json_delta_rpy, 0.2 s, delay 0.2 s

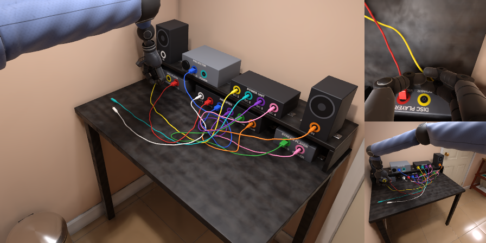R 893 -690 39, 5 -14 -99, 82 57 -4, 0, tips 0 -9 160, 15 5 161, -15 1 158. Base. Camera -411 -650 775, 80 -10 -60, -12 -99 1

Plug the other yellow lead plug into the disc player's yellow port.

{"arm": {"position": {"x": -10.2, "y": 13.4, "z": -8.2}, "rotation": {"roll": 0.9, "pitch": 0.0, "yaw": 1.2}, "thumb": {"thumb_x": 0.0, "thumb_y": 1.9, "thumb_z": -1.7}, "index": {"index_x": 0.0, "index_y": -2.1, "index_z": -1.3}, "middle": {"middle_x": 0.0, "middle_y": -1.2, "middle_z": -0.8}}}
